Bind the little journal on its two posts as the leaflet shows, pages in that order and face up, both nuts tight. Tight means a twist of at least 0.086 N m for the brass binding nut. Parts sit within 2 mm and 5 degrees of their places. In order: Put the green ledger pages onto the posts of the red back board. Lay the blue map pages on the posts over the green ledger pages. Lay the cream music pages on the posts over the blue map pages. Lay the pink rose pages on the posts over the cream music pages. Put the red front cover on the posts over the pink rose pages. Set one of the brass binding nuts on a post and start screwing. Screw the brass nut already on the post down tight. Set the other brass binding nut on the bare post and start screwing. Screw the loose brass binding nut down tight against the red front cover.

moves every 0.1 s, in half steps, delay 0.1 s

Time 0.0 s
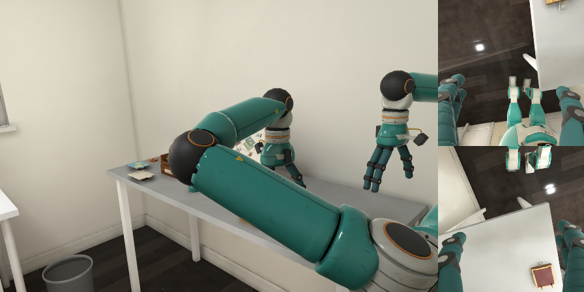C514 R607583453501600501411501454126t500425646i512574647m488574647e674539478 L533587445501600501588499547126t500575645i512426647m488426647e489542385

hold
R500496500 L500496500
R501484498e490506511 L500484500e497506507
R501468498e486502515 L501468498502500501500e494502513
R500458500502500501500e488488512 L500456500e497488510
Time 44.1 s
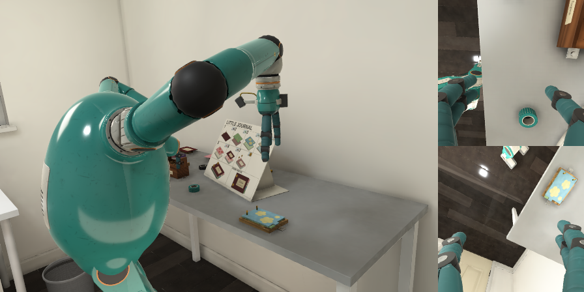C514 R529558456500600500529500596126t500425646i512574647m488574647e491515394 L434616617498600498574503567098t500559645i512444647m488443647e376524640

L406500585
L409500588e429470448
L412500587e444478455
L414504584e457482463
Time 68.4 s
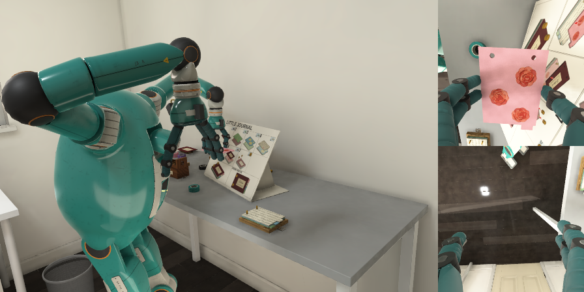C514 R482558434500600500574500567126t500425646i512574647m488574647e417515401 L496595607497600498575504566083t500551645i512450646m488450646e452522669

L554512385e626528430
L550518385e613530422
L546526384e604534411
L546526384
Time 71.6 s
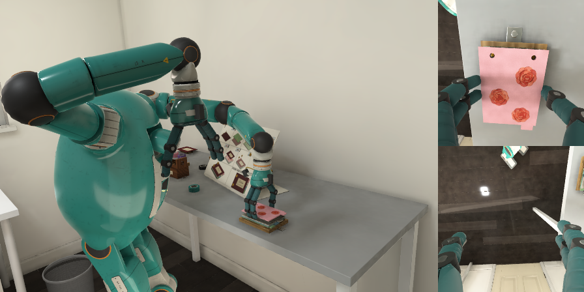C514 R482558434500600500574500567126t500425646i512574647m488574647e417515401 L531627516497600498574504567083t500551645i512450646m488450646e506553585

L500504500
L500504500
L500502500
hold
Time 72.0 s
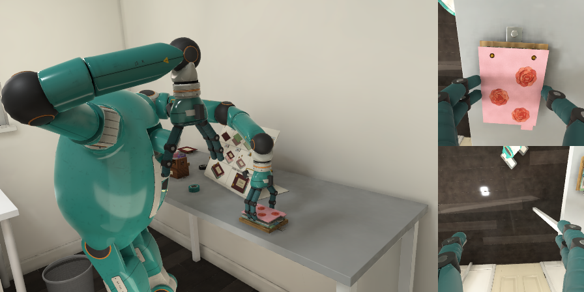C514 R482558434500600500574500567126t500425646i512574647m488574647e417515401 L531628516497600498574504567083t500551645i512450646m488450646e506554585

hold
L500502500
hold
L500502500
L500504500
L500506500
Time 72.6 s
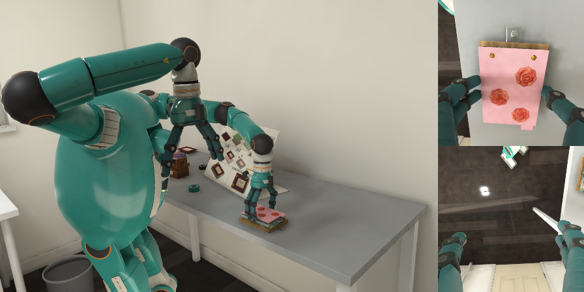C514 R482558434500600500574500567126t500425646i512574647m488574647e417515401 L531629516497600498574503567083t500551645i512450646m488450646e506554585

L500506500
L500506500
L500506498
L500504498
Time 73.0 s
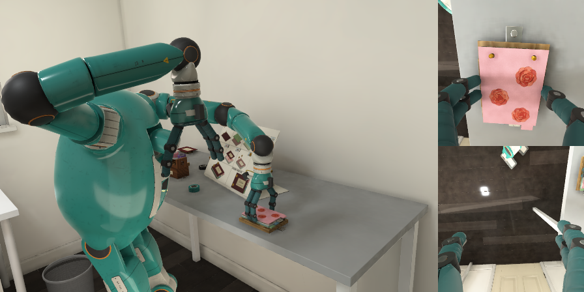C514 R482558434500600500574500567126t500425646i512574647m488574647e417515401 L531630516497600498574503567083t500551645i512450646m488450646e505555585

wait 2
Lt500498500i500501500m500501500
Lt500501500i500500501m500500501
Lt500502500i500498500m500498500
Lt500503500i500497500m500497500
Lt500504500i500496500m500496500
Lt500505500i500494500m500494500
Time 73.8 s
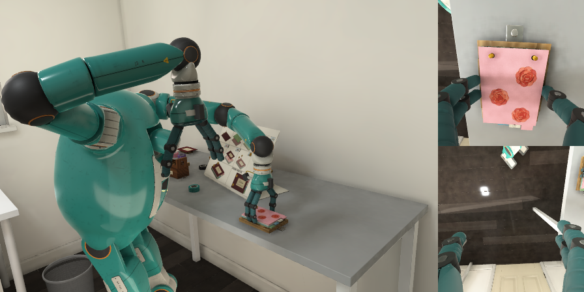C514 R482558434500600500574500567126t500425646i512574647m488574647e417515401 L531631516497600498574503567086t500553645i512449647m488449647e505555585

Lt500504500
hold
hold
Lt500501500
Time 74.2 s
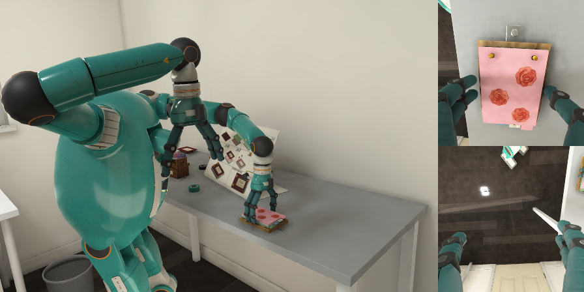C514 R482558434500600500574500567126t500425646i512574647m488574647e417515401 L531631516497600498574503567097t500558645i512443647m488443647e505555585

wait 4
L500492500
L500478500
L499458504
L494442513
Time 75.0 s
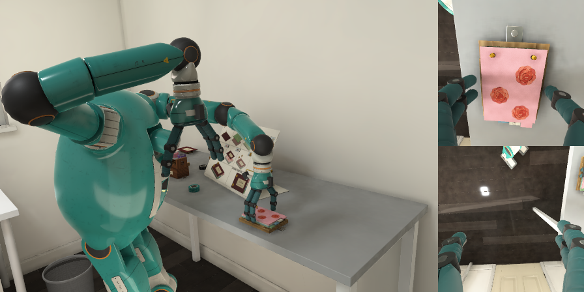C514 R482558434500600500574500567126t500425646i512574647m488574647e417515401 L531628516497600498574504567097t500558645i512443647m488443647e506554585

L482434534
L466438565500502502500
L453450592500504502500e501458605
L444462604500504502500
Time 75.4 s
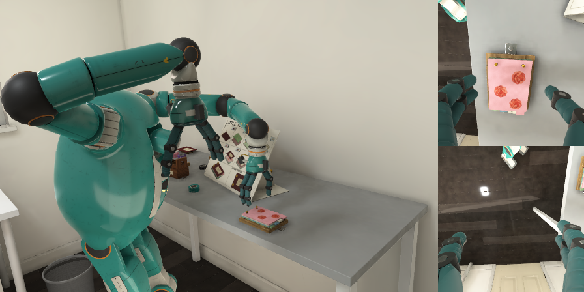C514 R482558434500600500574500567126t500425646i512574647m488574647e417515401 L527615524497600498574503567098t500558645i512443647m488443647e507546596

L441468608500504502500
L440472606500506502500
L447474595500506502500
L455480580500506502500
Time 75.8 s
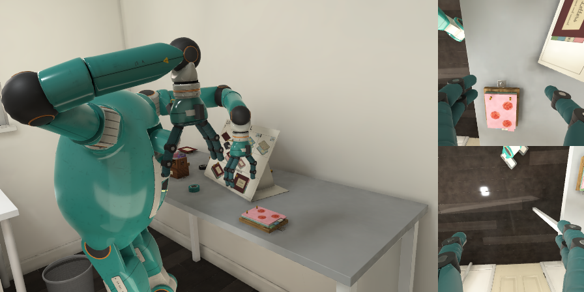C514 R482558434500600500574500567126t500425646i512574647m488574647e417515401 L515608546498600497577503564098t500558645i512443647m488443647e503539621

L465484561
L475488543500504502500
L487494526
L495498511
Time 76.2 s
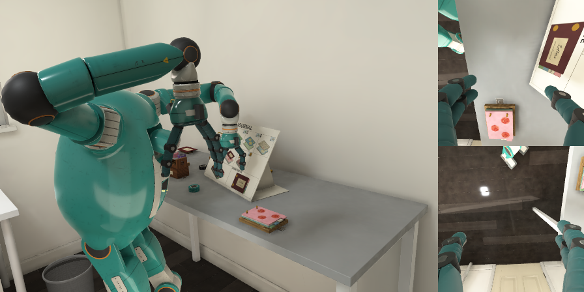C514 R482558434500600500574500567126t500425646i512574647m488574647e417515401 L507604560497600497579504561098t500558645i512443647m488443647e497536635

L498500502
hold
hold
B499501500
B494505500
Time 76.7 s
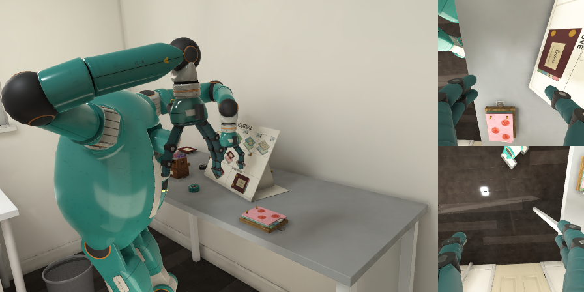C514 R482558434500600500574500567126t500425646i512574647m488574647e417515401 L506604562497600497579504561098t500558645i512443647m488443647e496535636

B488511500
B482518501
B476523501
B472528501
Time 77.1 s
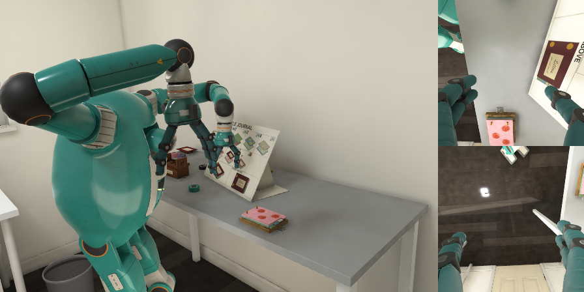C514 R477558440500600500574500567126t500425646i512574647m488574647e413515405 L501604568497600498579504561098t500558645i512443647m488443647e492535641

B468531501
B465534501
B464535501
B464535500
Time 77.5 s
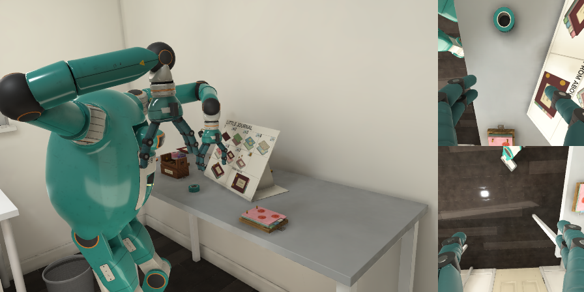C514 R464558455500600500574500567126t500425646i512574647m488574647e401515420 L488604583497600497579504561098t500558645i512443647m488443647e479535655

B464535500
B466533501
B469530501
B473526501
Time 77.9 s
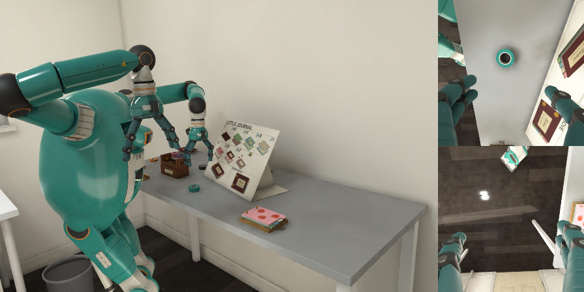C514 R450558472500600500574500567126t500425646i512574647m488574647e387515436 L473604599497600497579504562098t500558645i512443647m488443647e464535672

B477522501
B482517500
B489511500
B495505500
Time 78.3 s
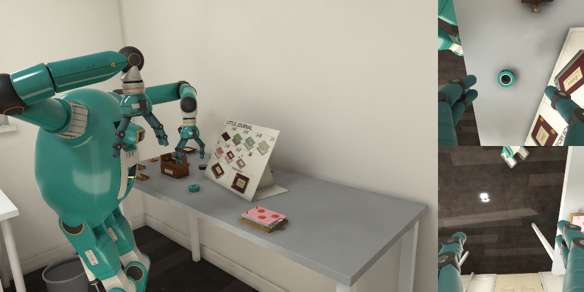C514 R441558482500600500574500567126t500425646i512574647m488574647e378515446 L465604609497600497579504562098t500558645i512443647m488443647e455535683

hold
hold
hold
hold
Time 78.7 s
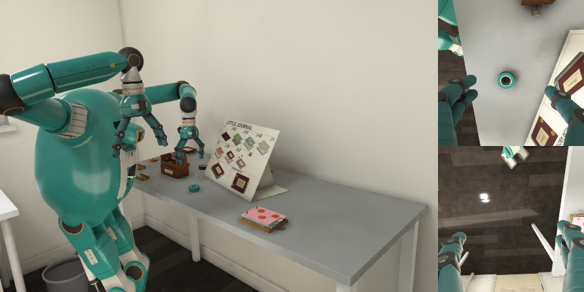C514 R441558482500600500574500567126t500425646i512574647m488574647e377515448 L465604609497600497579504562098t500558645i512443647m488443647e454535684

hold
hold
hold
L496498521
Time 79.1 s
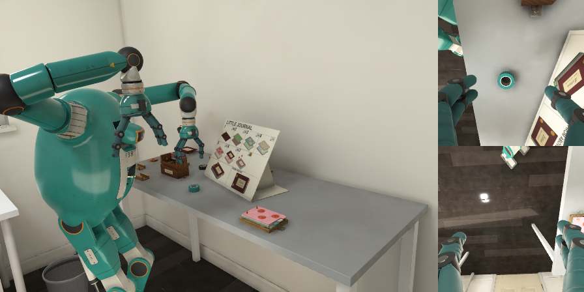C514 R441558482500600500574500567126t500425646i512574647m488574647e377515448 L465604610497600497579504562098t500558645i512443647m488443647e453535684

L493494545
L490490570
L488488588
L486486604
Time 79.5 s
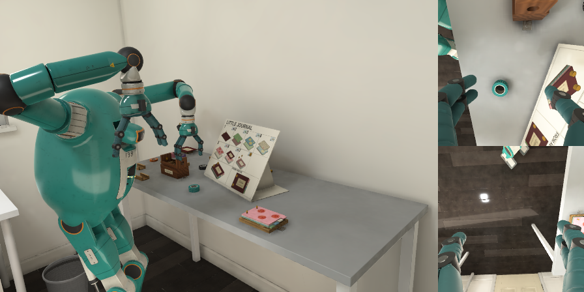C514 R441558482500600500574500567126t500425646i512574647m488574647e377515448 L463602621497600497579504562098t500558645i512443647m488443647e448534692

L483486617
L482490621
L482494623
L484500623
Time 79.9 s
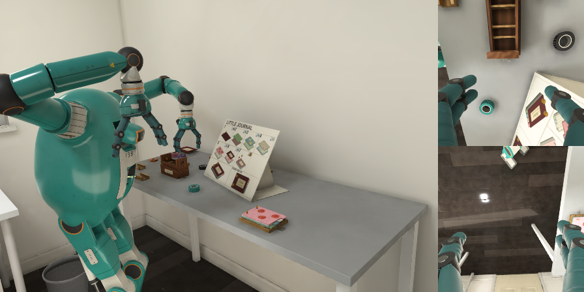C514 R441558482500600500574500567126t500425646i512574647m488574647e377515448 L459600646497600497579504562098t500558645i512443647m488443647e427528710

L484506623
L484508621
L484508623
L484508623
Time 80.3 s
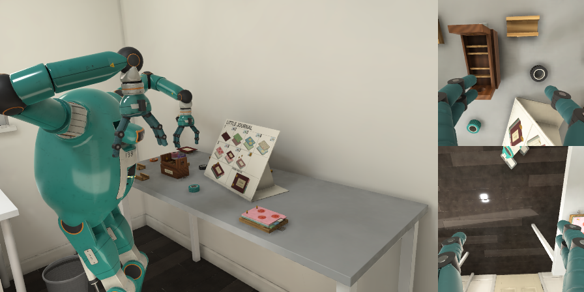C514 R441558482500600500574500567126t500425646i512574647m488574647e377515448 L456601673497600497579504562098t500558645i512443647m488443647e404522718

L484510621
L484510621
L484510623e456488499
L486512624
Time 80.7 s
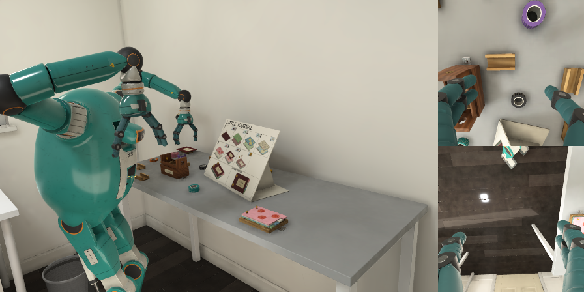C514 R441558482500600500574500567126t500425646i512574647m488574647e377515448 L452603699497600497579504562098t500558645i512443647m488443647e389516719

L486516620
L483524619
L486526620
L488530620
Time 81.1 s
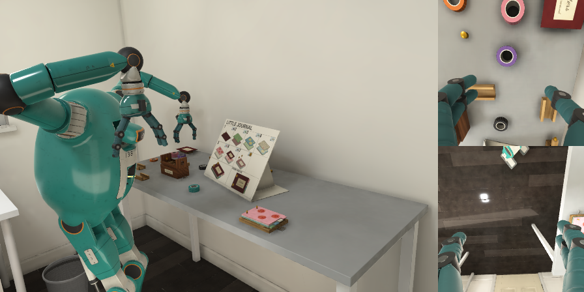C514 R441558482500600500574500567126t500425646i512574647m488574647e377515448 L449607726497600497579504562098t500558645i512443647m488443647e384515719

L488532620
L487532616
L487532612
L489534596
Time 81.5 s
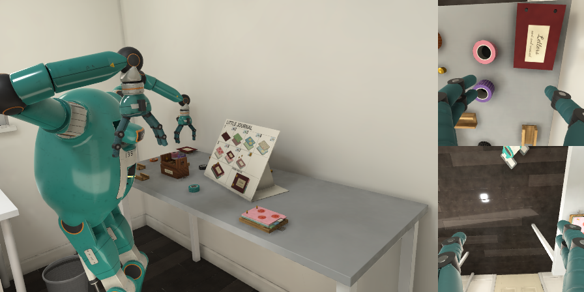C514 R441558482500600500574500567126t500425646i512574647m488574647e377515448 L446614751497600497579504562098t500558645i512443647m488443647e390519720

L493532575
L494528553
L496522533
L498512514502502500500
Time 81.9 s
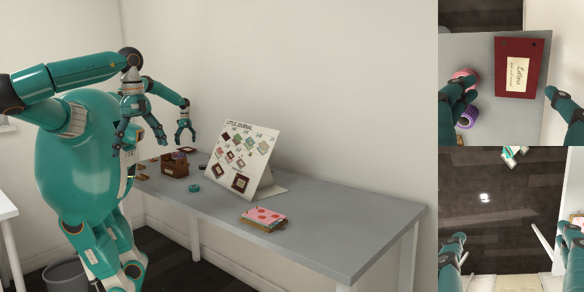C514 R441558482500600500574500567126t500425646i512574647m488574647e377515448 L444620766497600497579504561098t500558645i512443647m488443647e399527721

hold
L500500500
hold
L500502500
L500512504
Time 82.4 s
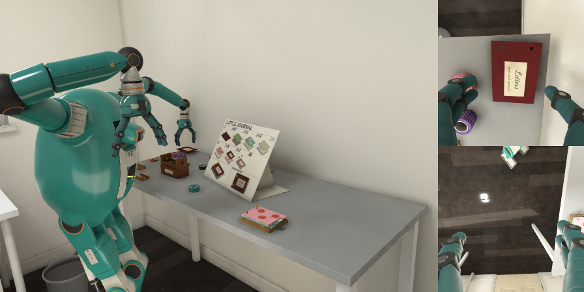C514 R441558482500600500574500567126t500425646i512574647m488574647e377515448 L444621767497600498579503561098t500558645i512443647m488443647e400528721

L499522508500498500500
L497530510
L495534513
L497534508e520520496
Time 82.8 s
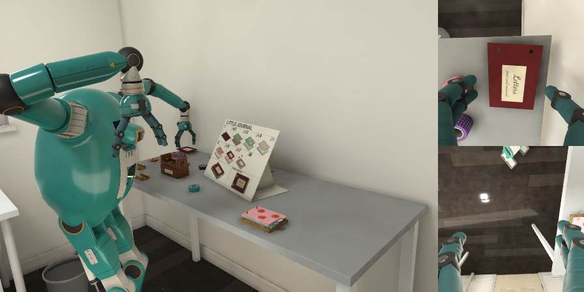C514 R441558482500600500574500567126t500425646i512574647m488574647e377515448 L444625769498600498579503562098t500558645i512443647m488443647e402531721

L498528504
L502518500
L500512500
L500508500
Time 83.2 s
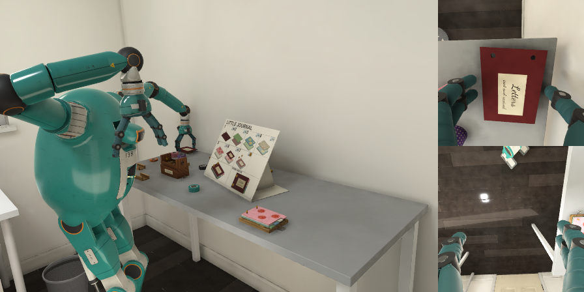C514 R441558482500600500574500567126t500425646i512574647m488574647e377515448 L444631770497600498579503562098t500558645i512443647m488443647e405535721

hold
hold
hold
L498498500500500502500
L498496498
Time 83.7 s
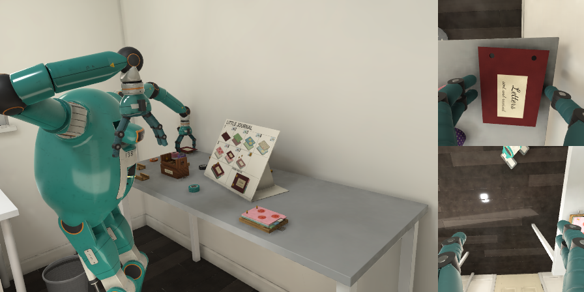C514 R441558482500600500574500567126t500425646i512574647m488574647e377515448 L444633770498600498579503561098t500558645i512443647m488443647e406536721

hold
hold
hold
Lt500491500i500508500m500508500
Lt500487500i500512500m500512500
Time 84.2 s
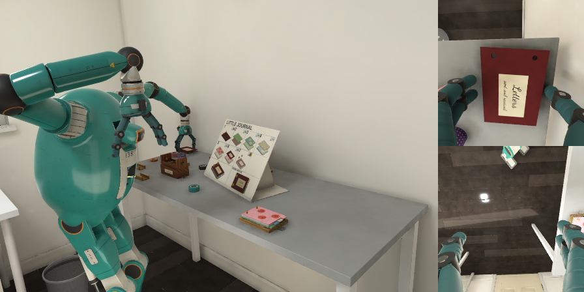C514 R441558482500600500574500567126t500425646i512574647m488574647e377515448 L443632770497600498579504562098t500558645i512443647m488443647e405535721

Li500512500m500512500
Lt500496500i500505500m500505500
Lt500503500i500501500m500501500
Lt500502500
Lt500498500i500504500m500503500
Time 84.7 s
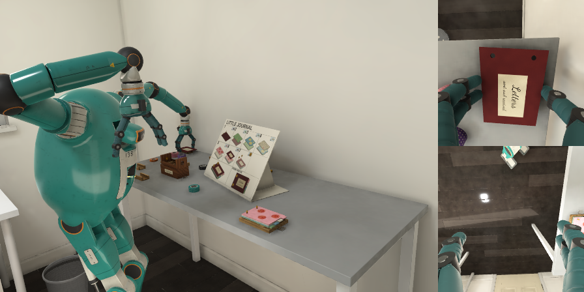C514 R441558482500600500574500567126t500425646i512574647m488574647e377515448 L443632770497600498579504561083t500552645i512451647m488451647e405535721

Lt500496500m500504500
Li500504500m500505500
Li500504500
hold
L500492500
L500478500
L502456496
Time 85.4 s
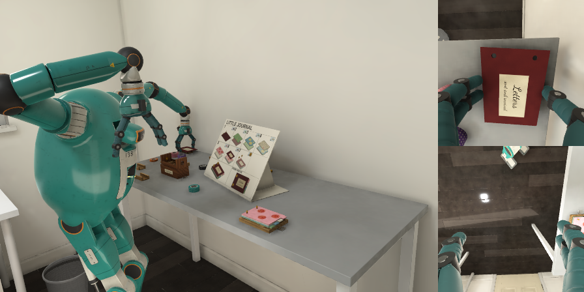C514 R441558482500600500574500567126t500425646i512574647m488574647e377515448 L443631770497600498579504561083t500552645i512452646m488452647e405535721

L503436488
L508430463
L516436426
L522448395
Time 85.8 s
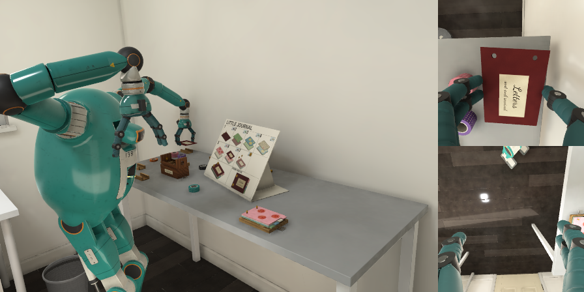C514 R441558482500600500574500567126t500425646i512574647m488574647e377515448 L444619766497600498579504562083t500553645i512452646m488453647e399526721

L526462378
L528472372
L528474372
L526474372498502500500
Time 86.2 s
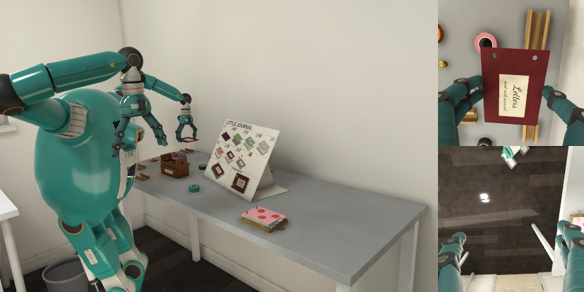C514 R441558482500600500574500567126t500425646i512574647m488574647e377515448 L449610741497600499579503561083t500553645i512452646m488453647e389518720

L525474370498504500500
L528476372498504500500
L528476372498504500500
L528476372498506500500
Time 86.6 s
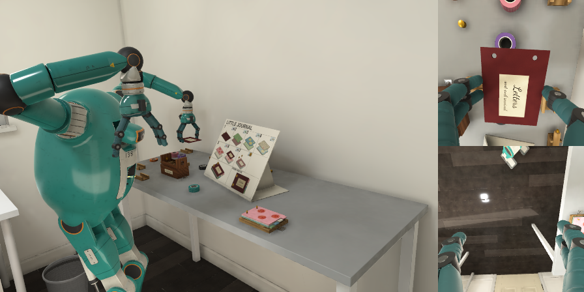C514 R441558482500600500574500567126t500425646i512574647m488574647e377515448 L455605713497600499580503560083t500553645i512452646m488453647e389516719

L528478372498506500500
L530486374500504500500
L532496374500504500500e583526488
L533504371498504500500e598524479
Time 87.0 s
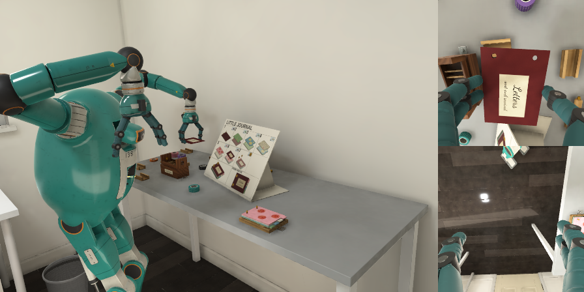C514 R441558482500600500574500567126t500425646i512574647m488574647e377515448 L461600686497600499582503556083t500553645i512452646m488453647e399520719

L535508371498506500500
L533510371
L534510373500504498500
L535510371500506498500
